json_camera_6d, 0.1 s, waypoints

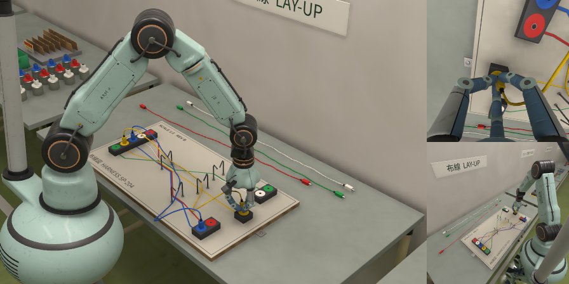R 85 185 1605, 2 85 52, -45 -46 77, 7, tips 0 -9 144, 10 3 146, -14 5 146. Base. Camera 1044, -1 -85 -52
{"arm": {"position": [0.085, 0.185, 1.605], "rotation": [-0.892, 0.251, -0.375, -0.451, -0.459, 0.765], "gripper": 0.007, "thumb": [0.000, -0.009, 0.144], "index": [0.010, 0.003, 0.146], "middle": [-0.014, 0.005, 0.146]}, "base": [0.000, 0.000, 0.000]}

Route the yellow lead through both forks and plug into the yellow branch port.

{"arm": {"position": [0.085, 0.185, 1.605], "rotation": [-0.892, 0.251, -0.375, -0.451, -0.459, 0.765], "gripper": 0.012, "thumb": [0.000, -0.013, 0.144], "index": [0.013, 0.005, 0.146], "middle": [-0.017, 0.007, 0.146]}, "base": [0.000, 0.000, 0.000]}
